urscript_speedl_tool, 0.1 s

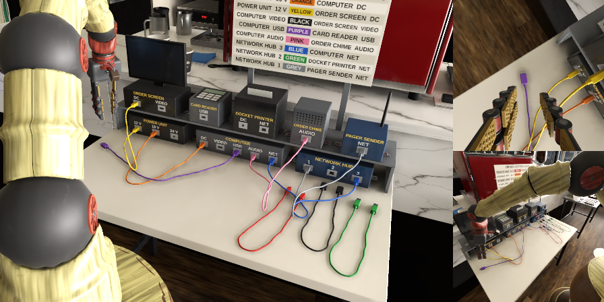R -373 532 1149, -11 98 14, 78 0 63, 36. Base. Camera 682, 2 51 86, 100 -3 0

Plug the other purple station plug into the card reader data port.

speedl(in_tool([-0.014, -0.020, 0.189, 0.10, -0.02, -0.30]), a=5)
rq_move(186)
set_base([0.000, 0.000, 0.00])
